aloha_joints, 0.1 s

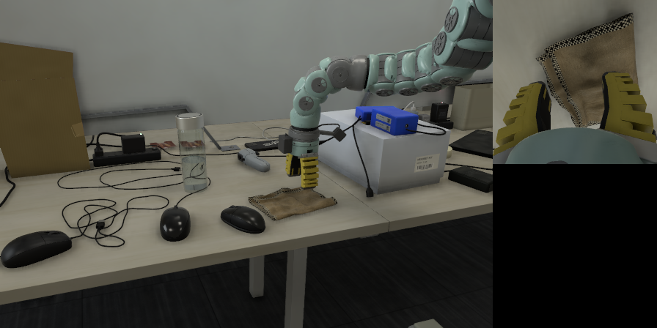R joints -60 2 29 20 55 -31 -27, 533 153 50, 3 0 -100, -99 17 -3, 55. Torso joints 664. Camera -242 732 437, 82 -46 -35, -49 -87 0
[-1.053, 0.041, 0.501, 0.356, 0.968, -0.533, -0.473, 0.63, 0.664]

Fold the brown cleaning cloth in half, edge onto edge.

[-1.098, 0.050, 0.490, 0.321, 0.935, -0.511, -0.547, 0.31, 0.664]
